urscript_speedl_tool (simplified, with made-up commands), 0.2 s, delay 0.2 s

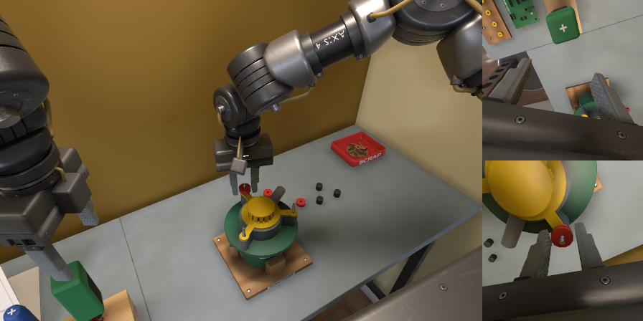R -12 473 470, 0 100 0, -99 0 -16, 31. L -233 339 241, 0 100 0, 3 0 100, 74. Camera 1432, -3 65 76, 100 4 0

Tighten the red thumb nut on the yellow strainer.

right: speedl(in_tool([-0.001, 0.001, -0.004, 0.00, 0.00, 2.09]), a=5)
right: rq_move(255)
left: speedl(in_tool([0.000, 0.000, 0.000, 0.00, 0.00, 0.00]), a=5)
left: rq_move(83)
